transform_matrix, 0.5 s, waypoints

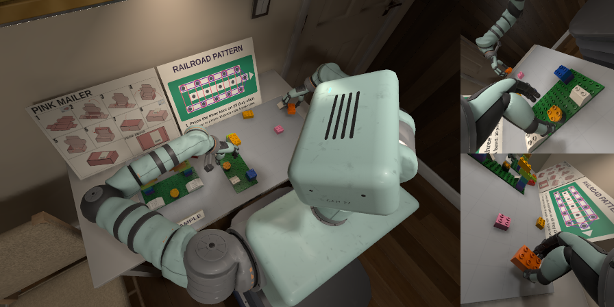R 481 -379 64, 0 0 -100, 54 84 0, 26, tips 13 18 104, 18 56 105, 3 57 105. L 370 24 85, -2 -1 -100, 2 100 -1, 54, tips 12 -6 105, 18 -72 105, 4 -72 105. Base. Camera 35 232 798, 42 -28 -86, -50 -86 4
right matrix: -0.844 0.536 -0.004 0.481 0.536 0.844 0.001 -0.379 0.004 -0.001 -1.000 0.064; gripper: 0.026; thumb: 0.013 0.018 0.104; index: 0.018 0.056 0.105; middle: 0.003 0.057 0.105
left matrix: -1.000 0.016 -0.019 0.370 0.016 1.000 -0.009 0.024 0.019 -0.009 -1.000 0.085; gripper: 0.054; thumb: 0.012 -0.006 0.105; index: 0.018 -0.072 0.105; middle: 0.004 -0.072 0.105
base: 0.000 0.000 0.000

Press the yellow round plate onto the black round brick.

right matrix: -0.844 0.536 -0.003 0.481 0.536 0.844 0.001 -0.379 0.003 -0.001 -1.000 0.065; gripper: 0.011; thumb: 0.015 0.037 0.099; index: 0.017 0.044 0.101; middle: 0.004 0.051 0.103
left matrix: -1.000 0.016 -0.018 0.369 0.016 1.000 -0.007 0.024 0.017 -0.007 -1.000 0.065; thumb: 0.013 -0.005 0.105; middle: 0.004 -0.073 0.105
